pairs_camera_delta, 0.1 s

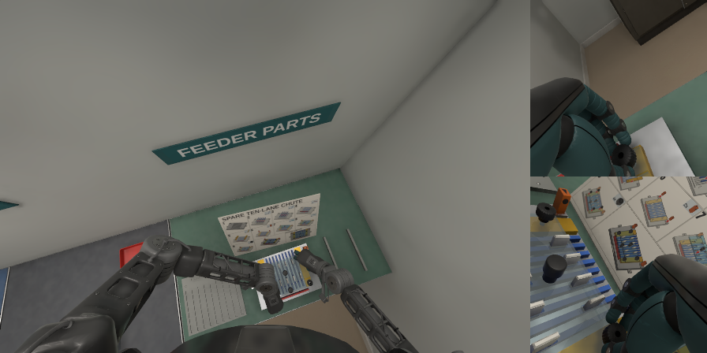R 169 385 849, 0 36 93, -78 -59 22, 19, tips 15 29 124, 24 62 125, 6 64 125, -10 43 56. L 23 522 796, -1 36 93, -37 -87 33, 19, tips 14 -29 124, 24 -64 125, 6 -63 126, -10 -43 56. Base. Head 0 69. Camera 992, 0 -36 -93

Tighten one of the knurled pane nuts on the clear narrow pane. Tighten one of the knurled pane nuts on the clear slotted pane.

R: position x=+0 y=-2 z=+0 rotation rx=+0.0 ry=-9.7 rz=-25.2 grip=+9 thumb thumb_x=+0 thumb_y=-4 thumb_z=-1 index index_x=+0 index_y=+6 index_z=+0 middle middle_x=+0 middle_y=+6 middle_z=+0 ring ring_x=+0 ring_y=-1 ring_z=+3 | L: position x=+0 y=+1 z=+0 rotation rx=+0.1 ry=-9.5 rz=-25.3 grip=+10 thumb thumb_x=+1 thumb_y=+5 thumb_z=+0 index index_x=+0 index_y=-7 index_z=+0 middle middle_x=+0 middle_y=-7 middle_z=+0 ring ring_x=+0 ring_y=+1 ring_z=+3 | base forward=+0 left=+0 turn_left=+0.0 | head pan=+0.1 tilt=-0.2
